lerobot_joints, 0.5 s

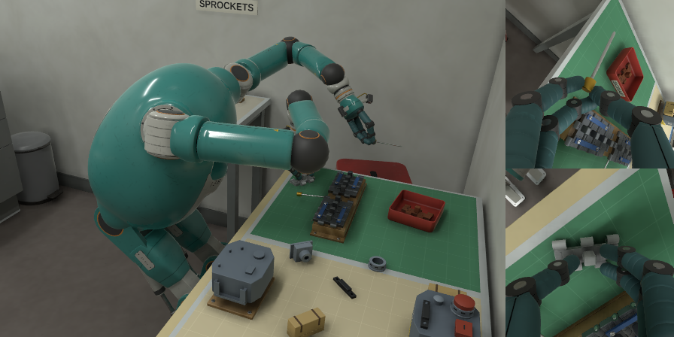R joints 118 27 -73 112 -98 86 -122, 366 109 32, 10 15 -98, 59 79 18, 22, tips 0 -20 145, 12 19 147, -12 19 147. L joints 87 98 -50 130 -106 48 14, 545 220 122, 61 -35 -71, 36 -67 65, 0, tips 0 8 145, 12 -13 146, -12 2 144. Torso joints 335. Base. Camera 560 -1137 675, -24 86 -45, 96 29 2
{"right_j1.pos": 118.1, "right_j2.pos": 27.3, "right_j3.pos": -72.8, "right_j4.pos": 112.5, "right_j5.pos": -98.4, "right_j6.pos": 86.2, "right_j7.pos": -122.5, "right_grip.pos": 17, "right_thumb_x.pos": 0.0, "right_thumb_y.pos": -19.9, "right_thumb_z.pos": 145.3, "right_index_x.pos": 11.5, "right_index_y.pos": 18.8, "right_index_z.pos": 146.7, "right_middle_x.pos": -11.5, "right_middle_y.pos": 19.0, "right_middle_z.pos": 146.8, "left_j1.pos": 86.7, "left_j2.pos": 98.2, "left_j3.pos": -49.7, "left_j4.pos": 130.1, "left_j5.pos": -105.9, "left_j6.pos": 47.9, "left_j7.pos": 13.6, "left_grip.pos": 0, "left_thumb_x.pos": 0.0, "left_thumb_y.pos": 8.1, "left_thumb_z.pos": 145.1, "left_index_x.pos": 11.5, "left_index_y.pos": -13.5, "left_index_z.pos": 146.3, "left_middle_x.pos": -11.5, "left_middle_y.pos": 2.5, "left_middle_z.pos": 143.8, "t1.pos": 334.7, "forward.pos": 0.0, "left.pos": 0.0, "turn_left.pos": 0.0}

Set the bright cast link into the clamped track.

{"right_j1.pos": 118.0, "right_j2.pos": 27.0, "right_j3.pos": -73.3, "right_j4.pos": 112.6, "right_j5.pos": -99.1, "right_j6.pos": 86.0, "right_j7.pos": -122.7, "right_grip.pos": 8, "right_thumb_x.pos": 0.0, "right_thumb_y.pos": -13.9, "right_thumb_z.pos": 145.3, "right_index_x.pos": 11.5, "right_index_y.pos": 13.8, "right_index_z.pos": 146.7, "right_middle_x.pos": -11.5, "right_middle_y.pos": 12.1, "right_middle_z.pos": 146.8, "left_j1.pos": 86.7, "left_j2.pos": 98.2, "left_j3.pos": -49.7, "left_j4.pos": 130.1, "left_j5.pos": -105.9, "left_j6.pos": 47.9, "left_j7.pos": 13.6, "left_grip.pos": 0, "left_thumb_x.pos": 0.0, "left_thumb_y.pos": -3.4, "left_thumb_z.pos": 140.2, "left_index_x.pos": 11.5, "left_index_y.pos": 2.5, "left_index_z.pos": 139.3, "left_middle_x.pos": -11.5, "left_middle_y.pos": 6.8, "left_middle_z.pos": 141.7, "t1.pos": 334.7, "forward.pos": -0.2, "left.pos": 0.0, "turn_left.pos": 0.0}
